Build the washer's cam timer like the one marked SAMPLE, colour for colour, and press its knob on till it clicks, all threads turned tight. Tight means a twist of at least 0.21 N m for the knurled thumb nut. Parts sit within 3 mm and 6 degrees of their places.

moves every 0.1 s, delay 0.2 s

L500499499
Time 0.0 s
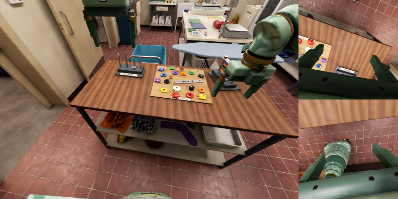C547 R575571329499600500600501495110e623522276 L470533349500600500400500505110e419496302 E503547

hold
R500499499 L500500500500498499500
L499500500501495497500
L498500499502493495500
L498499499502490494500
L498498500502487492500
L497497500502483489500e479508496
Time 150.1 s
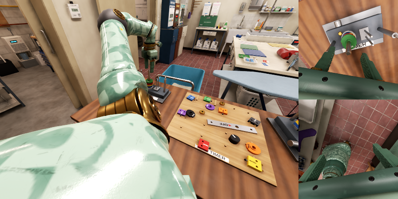C538 R598574172500600501512501401110e558525113 L498568425499600501549502413060e470504359 E583538

hold
hold
L506500493500494500500
L514499485501486501500
L526498473502476502500
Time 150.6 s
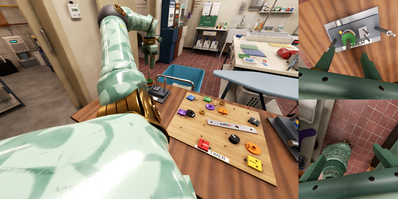C538 R598574172500600501512501401110e558525113 L498564425499600501549501413060e470502358 E583538

L535497463503467503500e499484490
L541498458503462503500
L542498457504461502500
L543498456504460501500
L542500456505460501500
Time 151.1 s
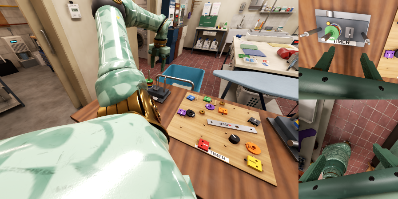C538 R598573172500600500512501401110e558525113 L512563410494600503582507444060e470495354 E583538

L541507458506459501500
L539516461506459501500
L536527464506459500500
L533536467507459500500
L530542469508460500500
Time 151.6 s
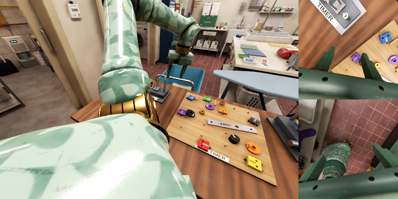C538 R598573172500600500512501401110e557525113 L534566388488599507598511514060e480489352 E583538

L529545470508461499500
L528546471508462499500
L526543474509464499500
L520533480507472499500
L514521486505481498500
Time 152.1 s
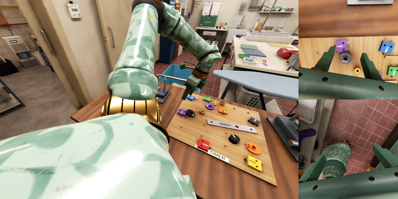C538 R598573172500600500512500401110e557525113 L550587372481598511565504576060e500496357 E583538

L507510493502490498500
hold
hold
L499500501
L499501500
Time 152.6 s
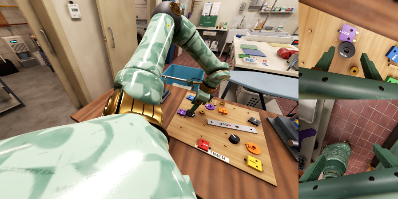C538 R598573172500600501512501401110e557525113 L557597365479597512539497592060e511501357 E583538

L500505500
L500510499500501500500
L500518499
L500524499
L500521500
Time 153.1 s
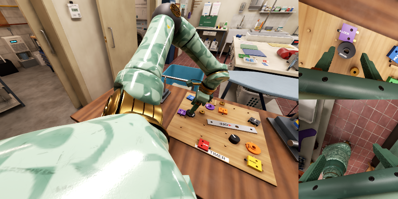C538 R598573172500600501512501401110e557525113 L557600365479597512540497592060e511502358 E583538

L500514500
L500507500
L499503500500500500487
hold
hold
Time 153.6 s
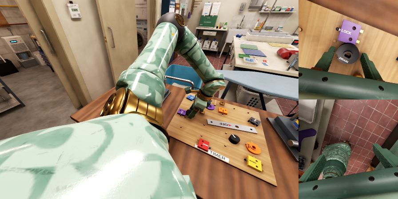C538 R598573172500600501512501401110e557525113 L557609365479597512540497592060e515507359 E583538

hold
L500498500
L500489500
L498477501500502500500
L490462509498507499500
L482452518496513499500
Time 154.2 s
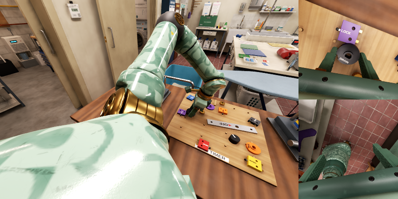C538 R598573172499600501512501401110e557525113 L557606365479597512540497591051e514506359 E583538

L474450525494519499500
L469452530494524500500
L467454533494525500500
L466455534494526499500
L463460537494527499500
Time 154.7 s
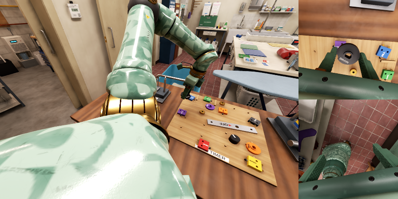C538 R598573172499600501512501401110e557525113 L546582377485598509566503575051e494495357 E583538

L460468541495527498500
L457480544495527498500
L454490546496527498500
L453498547497527498500
L453501547497527497500
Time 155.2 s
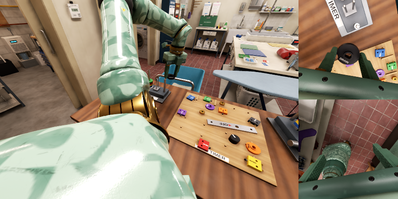C538 R598573172499600501512501401110e557525113 L525566397492600504593506535051e476491353 E583538

L454502547498526497500
L456502545498525498500
L465502535499519498500
L476501524500513499500
L487500513501507500500
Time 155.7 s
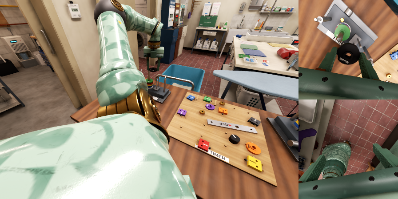C538 R598573172500600501512501401110e558525113 L502567420499600500599501490051e469499356 E583538

hold
hold
L499499500500500500500
hold
hold
L500503500
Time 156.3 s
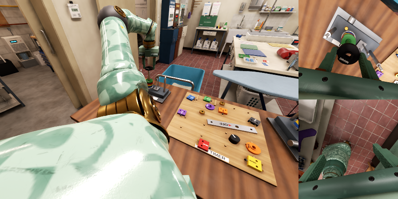C538 R598573172500600501512501401110e557525113 L497567425500600501598500481051e470503358 E583538

L500508500
L500514500
L500519500
L500529499
L500536500500501500500
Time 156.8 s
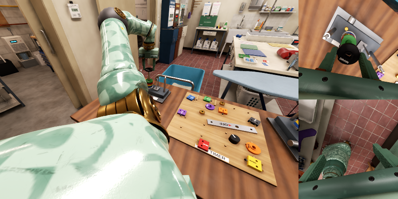C538 R598573172500600501512501401110e557525113 L498570425500600501598500482051e470504359 E583538

L500532500
L500523500
L500511499
Le497504501
hold
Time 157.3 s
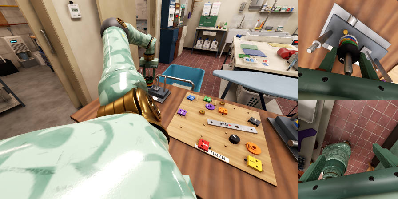C538 R598573172500600501512501401110e557525113 L498585425500600500598500481050e469510361 E583538

hold
L499499500500500500510
hold
hold
hold
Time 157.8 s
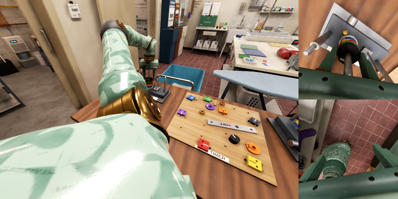C538 R598574172500600501512501401110e557525113 L498586425500600501598500481055e469512362 E583538

L500498500
L500490500
L500478500
L499460500
L502449497
L514454485499503500500
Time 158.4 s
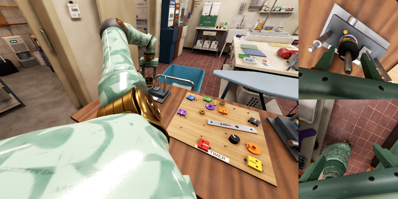C538 R598573172500600500512501401110e557525113 L498582425500600501598500481060e469510361 E583538

L529469471499507500500
L539485461499511500500
L544494456500512499500
L545498455500512499500
L545498454499512500500e504494497
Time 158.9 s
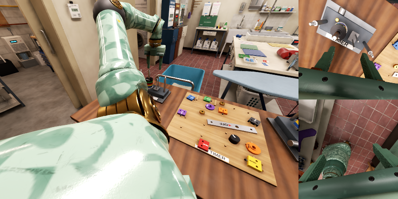C538 R598574172500600500512501401110e558525113 L508563415500600500596501472060e469497355 E583538

L546500454499513500500
L546503454499513499500
L546508454499512499500
L545513454499512499500
L544517455499512499500
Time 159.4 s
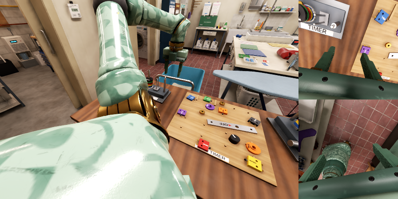C538 R598573172500600500512500401110e557525113 L532563392499600501587501451060e472493354 E583538

L543520456499512499500
L543521457499512499500
L543522457499512499500
L544522457500512499500
L543522457500512499500
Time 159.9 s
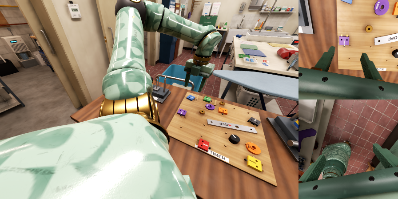C538 R598573172500600500512500401110e558525113 L555571369499600500574501433060e487497358 E583538

L543521457499512498500
L543521458499512498500
L543521458499512498500
L544521457499512499500
L544521457499512499500
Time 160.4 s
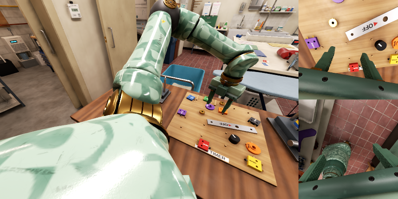C538 R598573172500600500512500401110e557525113 L578583346499600501558501418060e512499356 E583538

L544521458499512498500e548518477
L543521459499512498500e542527481
L540520462500511499500e539529479
L531516470500509499500
L521510479499506499500e519517487
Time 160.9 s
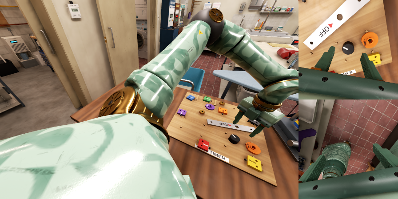C538 R598574172500600500512501401110e557525113 L601594324499600500538501408060e539506344 E583538

L511504490
hold
hold
L500499500500500499500
hold
